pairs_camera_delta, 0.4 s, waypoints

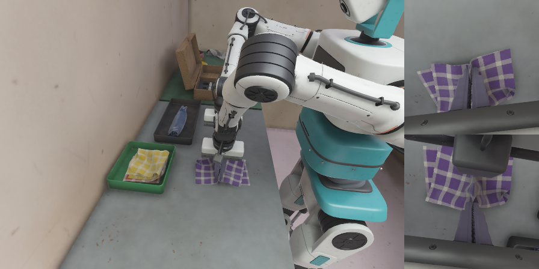R 67 60 878, -4 81 58, -99 -10 7, 2. L 62 146 826, -2 70 71, -99 -10 7, 4. Base. Camera 624, 4 -81 -58

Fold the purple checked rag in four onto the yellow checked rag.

R: position x=+1 y=-23 z=-17 rotation rx=+0.3 ry=+0.1 rz=-0.1 grip=+3 | L: position x=+1 y=-25 z=-18 rotation rx=-0.2 ry=-0.1 rz=-0.1 grip=-4 | base forward=+0 left=+0 turn_left=+0.0
